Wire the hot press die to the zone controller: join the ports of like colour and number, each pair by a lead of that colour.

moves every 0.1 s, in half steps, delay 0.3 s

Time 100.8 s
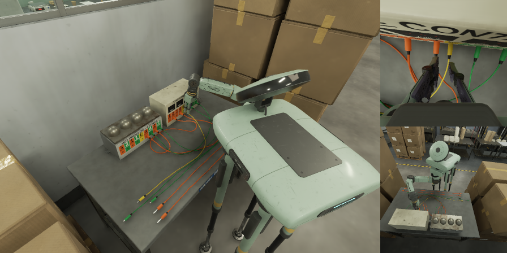C542 R502712532486599509553500585022e596672507

R460502391498474499500
R459502389498474499500
R460502391498474499500e447486509
R460500393499474498500
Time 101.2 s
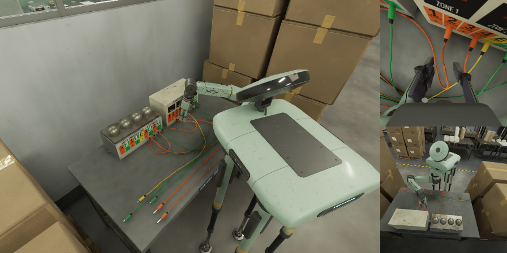C542 R495711510486599506535499594044e593669507

R457500390499472498500
R459502389498472499500
R460502391497474497500e420482503
R460500393499474498500e413478496
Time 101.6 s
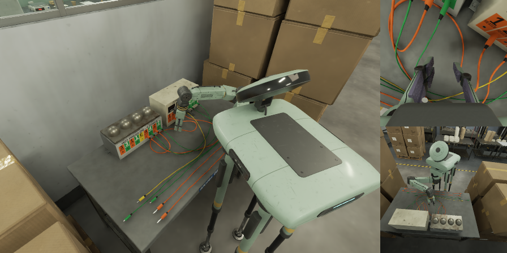C542 R487711486487599503517499599044e582666510

R459500389499474498500e406480492
R460502391498474499500e404484486
R460502393498474499500
R460500393499474498500
